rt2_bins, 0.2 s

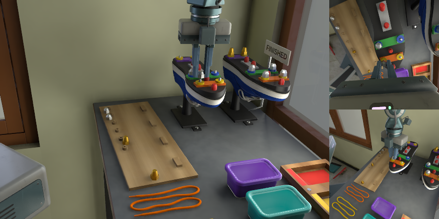R 570 -203 965, 1 -1 -100, 62 -79 1, 15. Base. Camera -107 -527 1229, 76 47 -44, 54 -84 3

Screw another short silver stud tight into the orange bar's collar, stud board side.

0 128 128 124 128 128 128 254 128 128 128
